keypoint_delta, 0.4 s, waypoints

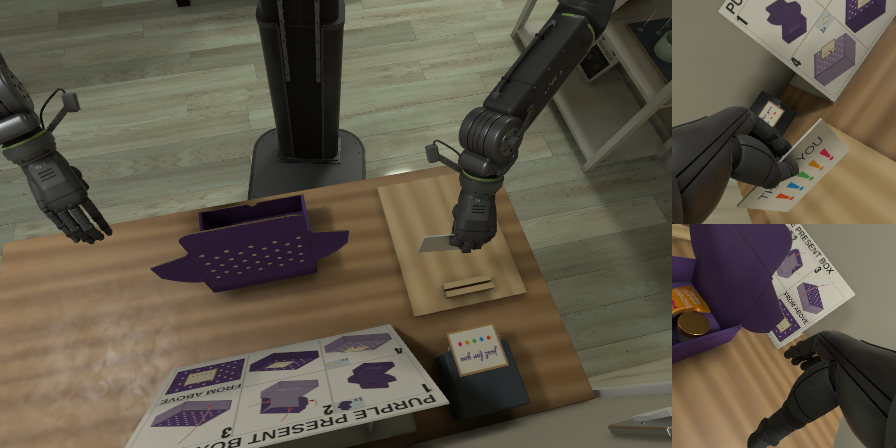R -383 623 307, 0 100 0, 53 0 -85, 81, tips 13 -10 103, 18 89 104, 3 90 105, -11 90 102, -24 88 86. L 228 678 286, 5 100 6, 7 -6 100, 0, tips 13 -34 104, 18 -45 105, 3 -44 104, -11 -42 102, -22 -42 91. Base. Camera 1636, 2 91 41, 100 -2 0

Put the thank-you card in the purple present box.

R500500500 L392489561532493512515498518t501486494i499508497m500503499r500502499l500500500 B500500500
